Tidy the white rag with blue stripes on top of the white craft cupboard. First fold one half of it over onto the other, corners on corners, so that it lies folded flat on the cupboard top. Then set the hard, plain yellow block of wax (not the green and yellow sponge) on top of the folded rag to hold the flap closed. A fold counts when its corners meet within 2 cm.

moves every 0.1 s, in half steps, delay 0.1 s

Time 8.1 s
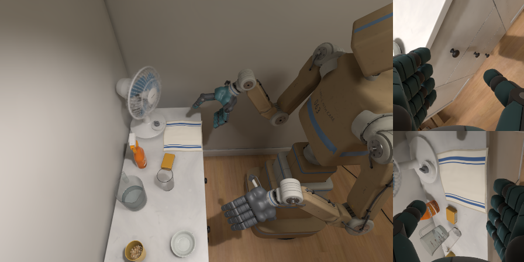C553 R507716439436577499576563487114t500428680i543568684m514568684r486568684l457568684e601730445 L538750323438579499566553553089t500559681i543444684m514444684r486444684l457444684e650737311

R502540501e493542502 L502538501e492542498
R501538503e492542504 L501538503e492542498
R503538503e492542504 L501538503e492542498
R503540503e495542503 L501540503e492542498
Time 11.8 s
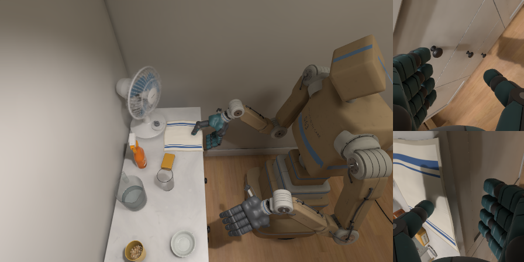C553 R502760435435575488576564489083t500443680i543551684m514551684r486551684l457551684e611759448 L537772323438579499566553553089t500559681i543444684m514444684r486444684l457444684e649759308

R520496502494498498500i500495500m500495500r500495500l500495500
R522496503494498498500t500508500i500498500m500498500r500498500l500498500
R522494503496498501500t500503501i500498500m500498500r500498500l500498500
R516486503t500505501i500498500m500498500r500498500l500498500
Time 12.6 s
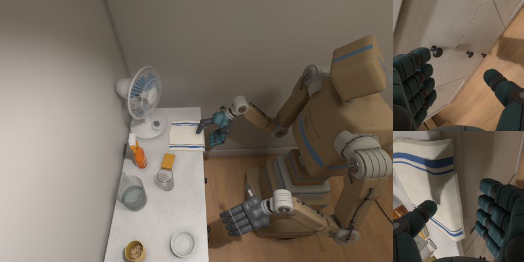C553 R504757436436576490576563489071t500449681i543545684m514545684r486545684l457545684e609758448 L537772323438579499566553553089t500559681i543444684m514444684r486444684l457444684e649759308

R449494501515508499500t500510498i500494499m500494499r500494499l500494499
R472486497510504501500t500504500i500495500m500495500r500495500l500495500
R494476498t500508500i500491500m500491500r500491500l500491500
R506470502499500502500t500511500i500488500m500488500r500488500l500499500
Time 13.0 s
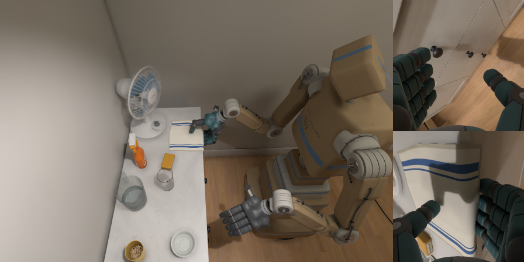C553 R495756437436577500577563492061t500455680i543542684m514542684r486542684l457542684e602755445 L537772323438579499566553553089t500559681i543444684m514444684r486444684l457444684e649759308

R506466502t500512500i500487499m500487499r500487499l500500499
R504458499t500512500i500486499m500486499r500486499l500501499
R504450499t500512500r500497499 L504496501
R501450498t500512500
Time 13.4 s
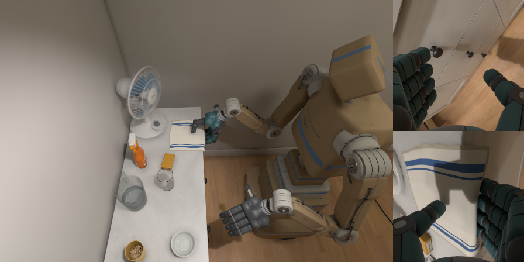C553 R497751437437577500577563493047t500466680i543539685m514539685r486539685l457539685e600754445 L537772323438579499566553553089t500559681i543444684m514444684r486444684l457444684e649759307

R497472501t500512500i500486499m500486499
R497484501t500505500i500486499m500486499
R500494500t500505500i500486499m500486499
R502498501t500504500
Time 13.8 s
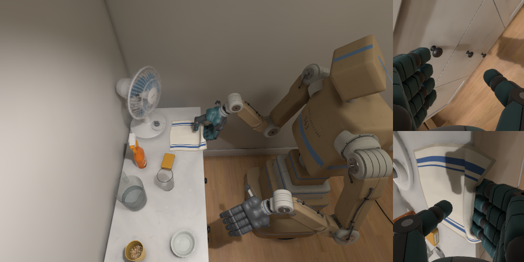C553 R497747437437577499577563492033t500476680i543535684m514535684r486535684l457535684e598753446 L537772323438579499566553553089t500559681i543444684m514444684r486444684l457444684e649759308

R503498499t500503500i500487499m500487499
R503498499i500487499m500487499
R503500499497504501500i500487499m500487499
Ri500487499m500487499
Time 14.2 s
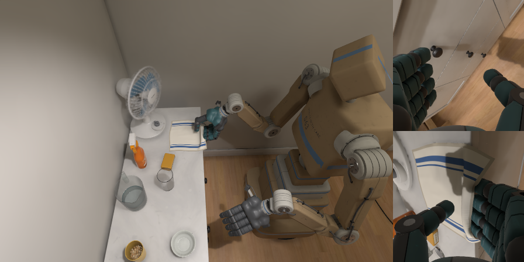C553 R498747436436577499577563492028t500479680i543533684m514533684r486533684l457533684e599753445 L538772323438579499566553553089t500559681i543444684m514444684r486444684l457444684e649759308

R504500499i500487499m500487499
hold
R504502499497502501500i500487499m500487499
hold
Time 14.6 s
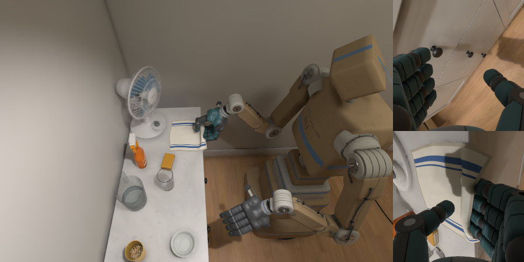C553 R498747436436577499577563490026t500479680i543531684m514531684r486531684l457531684e600754444 L538772323438579499566553553089t500559681i543444684m514444684r486444684l457444684e649759308

R506500502i500487500m500487500
R504500501
Rt500505501i500494500m500494500
Rt500505500i500494499m500494499
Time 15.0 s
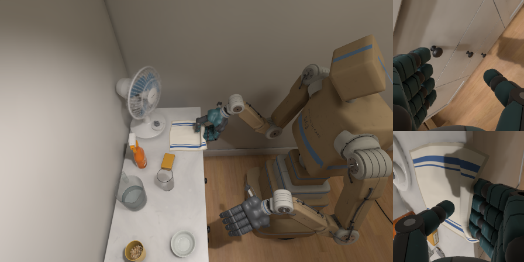C553 R499748436436577499577563489025t500479680i543530684m514530684r486530684l457530684e601754443 L538772323438579499566553553089t500559681i543444684m514444684r486444684l457444684e649759308

Rt500505500
Rt500506500
Rt500505500i500495500m500495500r500507500
Rt500505500
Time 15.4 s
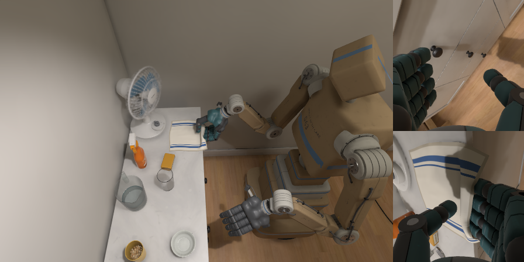C553 R499748436436577499577563489020t500485681i543531684m514531684r486531684l457531684e601754443 L538772323438579499566553553089t500559681i543444684m514444684r486444684l457444684e649759308

Rt500505500
Rt500505500i500499500m500499500
Rt500505500i500499500m500499500
Rt500506497i500496499m500496499r500496499l500496499
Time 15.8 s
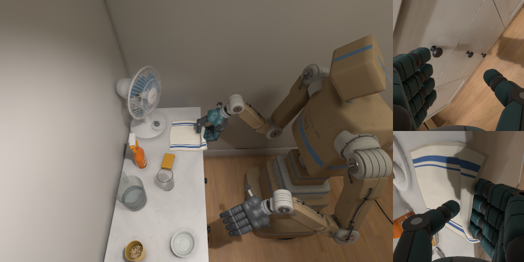C553 R499748436436577499576564489017t500490681i543533684m514533684r486533684l457533684e601754443 L538772323438579499566553553089t500559681i543444684m514444684r486444684l457444684e649759308

Rt500513493i500490498m500490498r500490498l500490498
Rt500502500i500498500m500498500r500498500l500498500
Ri500496501m500496501r500496501l500496501
Ri500497501m500497501r500497501l500502501
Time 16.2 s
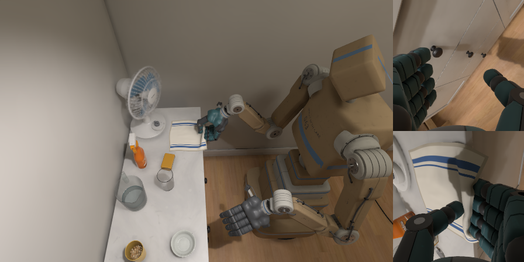C553 R499748436436577499577563489006t500497678i543529683m514529683r486529683l457529683e601754443 L538772323438579499566553553089t500559681i543444684m514444684r486444684l457444684e649759308

Ri500495500m500495500r500495500
Ri500494500m500494500r500494500
hold
R499496502i500494500m500494500r500494500
Ri500493499m500493499r500493499
hold
Ri500493499m500493499r500493499
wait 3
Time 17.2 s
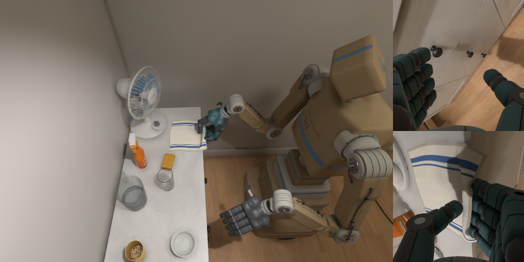C553 R500748436437578498577563490005t500494680i543525684m514525684r486525684l457525684e601754444 L538772323438579499566553553089t500559681i543444684m514444684r486444684l457444684e649759308

Ri500493499m500493499r500493499
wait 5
Rm500498499r500498499
Rt500504499i500496499m500496499r500496499l500496499
hold
hold
Rt500502499
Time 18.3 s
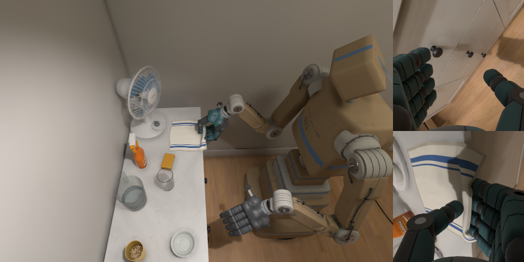C553 R500748436437578498577563490002t500497679i543524684m514524684r486524684l457525684e601754444 L538772323438579499566553553089t500559681i543444684m514444684r486444684l457444684e649759308

hold
R495490503499502502500
R485474501504496493500
R473454500511490485500
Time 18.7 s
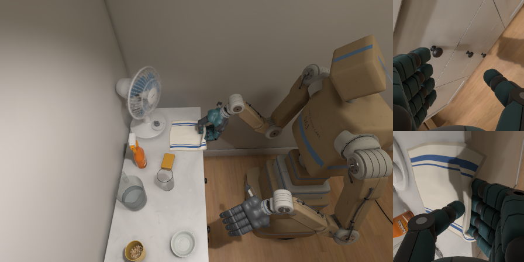C553 R499747436439579498579561493000t500498679i543523684m514523684r486523684l457523684e597752446 L538772323438579499566553553089t500559681i543444684m514444684r486444684l457444684e649759308

R462450500510490480500
R460458502506494481500t500501499i500498499m500498499r500498499l500498499
R451468503503498484500t500502499
R442476503500500487500
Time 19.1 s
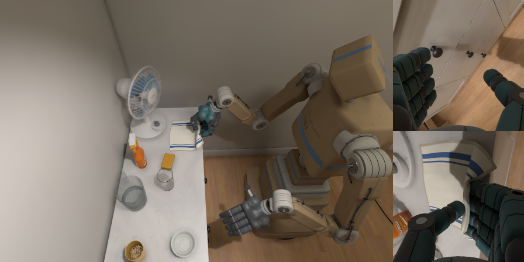C553 R489738436451587500587549500000t500498678i543520683m514520683r486520683l457520683e577739453 L537772323438579499566553553089t500559681i543444684m514444684r486444684l457444684e649759308

R443488501500500481500t500503499i500498500m500498500r500498500l500498500
R451498501500498473500
R460504500500498466500t500503498
R464508501498500466500t500504497i500498499m500498499r500498499l500498499
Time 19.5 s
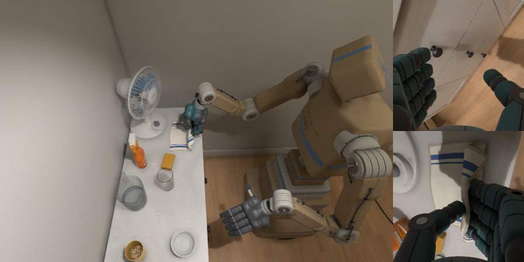C553 R478738436469595501595531500000t500499678i543519683m514519683r486519683l457519683e563723457 L537772323438579498566553553089t500559681i543444684m514444684r486444684l457444684e649759308

R466512500499500470500t500505497
R470516503500500479500i500497499m500497499r500497499l500497499
R474520502499500489500t500506497
R477522501
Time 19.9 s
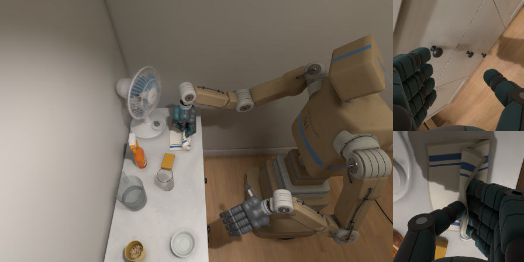C553 R471742436487599500599513499000t500499678i543519683m514519683r486519683l457519683e555707455 L537772323438579498566553553089t500559681i543444684m514444684r486444684l457444684e649759308

R480526502t500507496i500497499m500497499r500497499l500497499
R485526501
R494516500t500508496i500496499m500496499r500496499l500496499
R500504500t500509496
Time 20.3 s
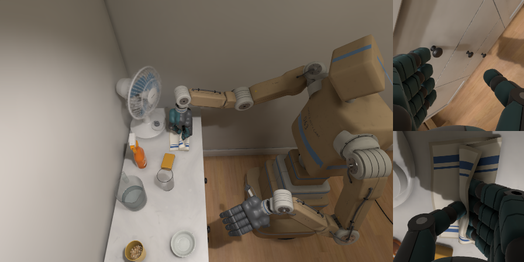C553 R467747436487599500599513500000t500499677i543519683m514519683r486519683l457519683e554705455 L538772323438579499566553553089t500559681i543444684m514444684r486444684l457444684e649759307

Rt500509495
Rt500510495
Rt500510494i500495498m500495498r500495498l500495498
Rt500511494
R505496504
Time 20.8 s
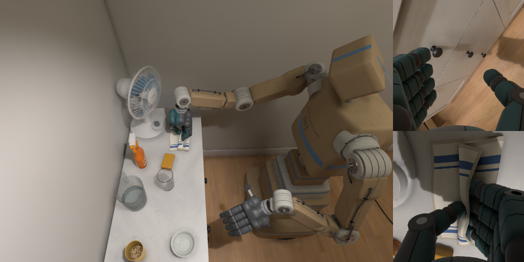C553 R467748436486599500599514500000t500500677i543519683m514519683r486519683l457519683e554705455 L538772323438579499566553553089t500559681i543444684m514444684r486444684l457444684e649759307

R507494504t500512493l500495498
R505494504t500513493i500494498m500494498r500494498l500494498
Rt500513492
Rt500514492
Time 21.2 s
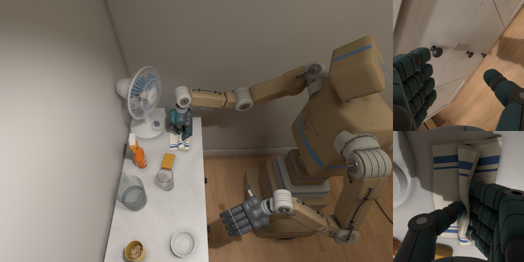C553 R467747436486599500599514500000t500500677i543519682m514519683r486519683l457518682e554706455 L538772323438579499566553553089t500559681i543444684m514444684r486444684l457444684e649759307

Rm500493498r500493498
Rt500515491i500493498l500493498
R501496503500498500500
R496496501500496500500t500516490
R492496499500496500500t500514491
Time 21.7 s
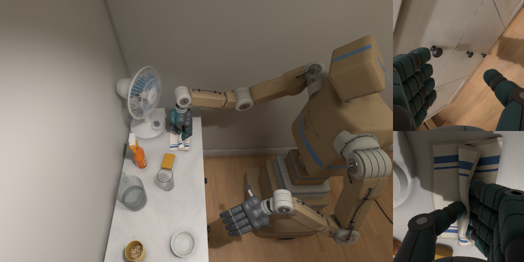C553 R467747436486599500599514501000t500500677i543518683m514518683r486518683l457518683e554704455 L538772323438579499566553553089t500559681i543444684m514444684r486444684l457444684e649759307

R487500500t500502497i500496499m500496499r500496499l500497499
R487500500500498500500t500485501i500501500m500501500r500501500l500501500
R491498501t500477503i500503501m500503501r500503501l500503501
R491496501499500502500t500475503m500504501r500504501
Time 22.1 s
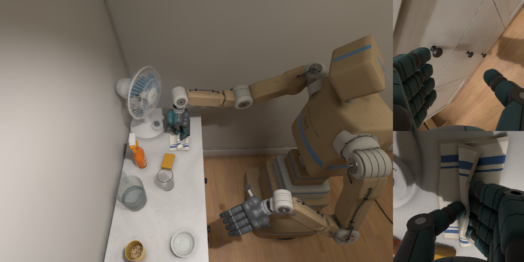C553 R463748436487599500599513503000t500494677i543518682m514518682r486518682l457518682e552699453 L537772323438579499566553553089t500559681i543444684m514444684r486444684l457444684e649759307

R486496504500502506500t500484503
R476494503499502510500t500492501
R470494501499500516500t500496500i500502500m500502500r500502500l500502500
R468492500498500518500t500495500i500504500m500504500r500504500l500504500
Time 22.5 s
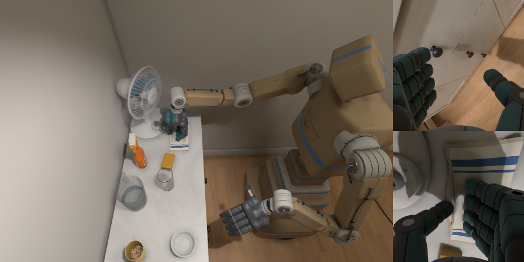C553 R458747436482598500598518502019t500476680i543521683m514521683r486521683l457521683e551696453 L538772323438579499566553553089t500559681i543444684m514444684r486444684l457444684e649759307

R470494501498500518500
R472486502498500518500t500496500i500504500m500504500r500504500l500504500
R482480503500498515500t500496500i500503500m500503500r500503500l500503500
R493470502500498515500t500496500i500504500m500504500r500504500l500504500
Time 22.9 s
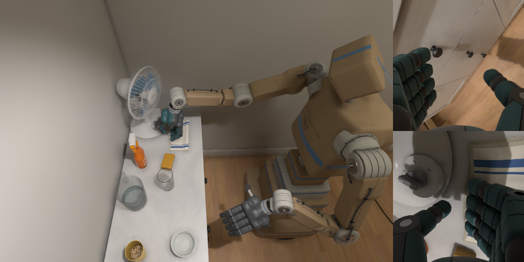C553 R451746436469595499595531502027t500472680i543525683m514525683r486525683l457525683e552698453 L538772323438579499566553553089t500559681i543444684m514444684r486444684l457444684e649759307

R506462502500500521500t500491500i500508500m500508500r500508500l500508500
R520462502499502523500t500490500i500510500m500510500r500510500l500510500
R529458501499500523500
R535454501498500520500i500504500m500504500r500504500l500504500
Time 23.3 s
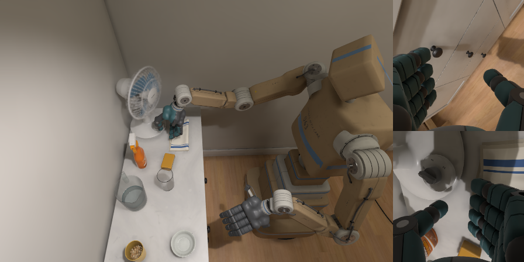C553 R452738436456590499590544502044t500465680i543534684m514534684r486534684l457534684e557712456 L538772323438579499566553553089t500559681i543444684m514444684r486444684l457444684e649759307

R545456496499500516500
R552458487500500515500
R560458475499500510500
R566460471500500506500
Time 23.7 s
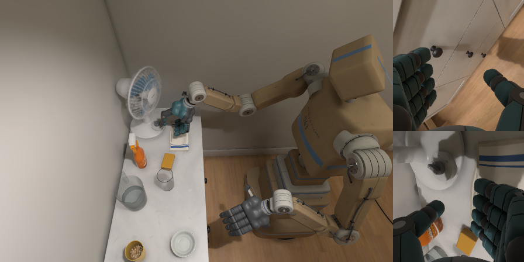C553 R461729433444583498583556502049t500461680i543536684m514536684r486536684l457536684e563723455 L538772323438579499566553553089t500559681i543444684m514444684r486444684l457444684e649759307

R549474478
hold
R504498501
hold
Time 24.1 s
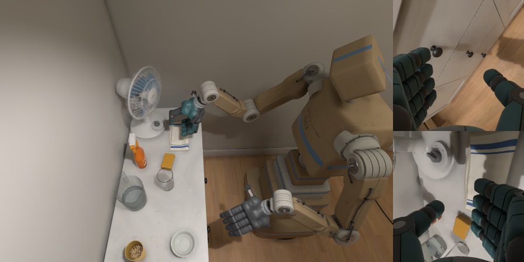C553 R469725429443582499582557502049t500461680i543536684m514536684r486536684l457536684e565725452 L538772323438579499566553553089t500559681i543444684m514444684r486444684l457444684e649759308

R504496501
hold
hold
R502496501
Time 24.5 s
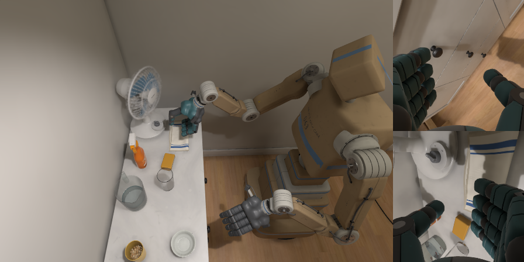C553 R469725429443582499582557502049t500461680i543536684m514536684r486536684l457536684e565725452 L538772323438579499566553553089t500559681i543444684m514444684r486444684l457444684e649759307

hold
hold
R499490491480522496500t500498500i500502500m500502500r500502500l500502500
R496484480463542492500t500493500i500507500m500507500r500507500l500507500
R495482477457550490500t500487500i500512500m500512500r500512500l500512500
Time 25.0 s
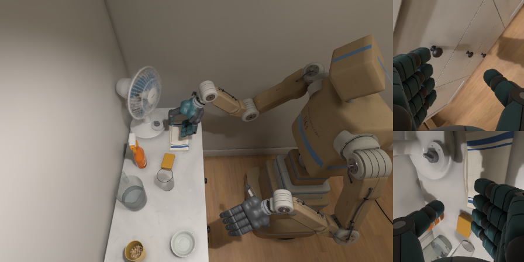C553 R468723427445583496582554482053t500459680i543538684m514538684r486538684l457538684e563722452 L538772323438579499566553553089t500559681i543444684m514444684r486444684l457444684e649759307

R495486477457550489500t500487500i500512500m500512500r500512500l500512500
R495486477457550489500
R495488477460550487500
R495490477461552485500
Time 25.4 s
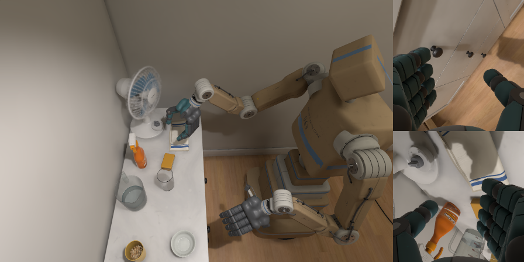C553 R466721421449586490570534438075t500448680i543549684m514549684r486549684l457549684e560717452 L538772323438579499566553553089t500559681i543444684m514444684r486444684l457444684e649759308

R495492477461552485500
R497494478460550487500
R497496478460550487500
R496498480461552483500
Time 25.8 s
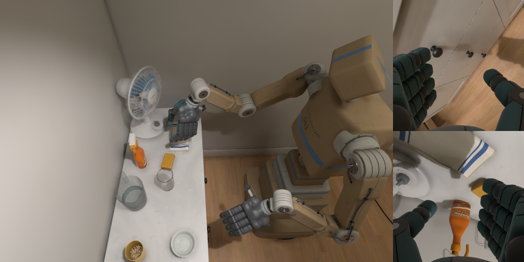C553 R465721416453586483542505409077t500447680i543550684m514550684r486550684l457550684e558713451 L538772323438579499566553553089t500559681i543444684m514444684r486444684l457444684e649759308

R494498479464552482500
R495498477464552480500
R495500475464552480500
R495502477466554481500
